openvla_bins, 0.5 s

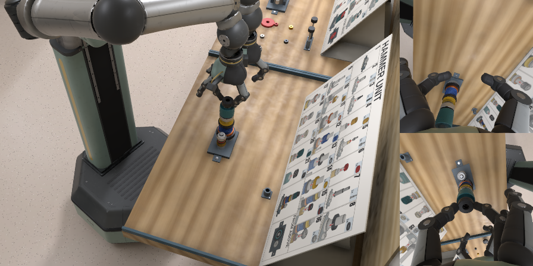R 77 -95 1311, -1 62 78, -85 -42 32, 25, tips 0 -23 145, 23 78 145, 0 20 146, -23 77 145. L 130 -163 1436, 1 63 78, 100 3 -3, 53, tips 0 37 133, 23 -102 129, 0 -35 134, -23 -103 129. Camera 1945, 0 -62 -78

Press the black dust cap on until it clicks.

128 131 131 128 128 128 20 128 132 126 128 129 128 128 124 125 128 129 128 128 128 128 128 128 128 109 128 128 128 128 128 128 128 128 128 128 128 128
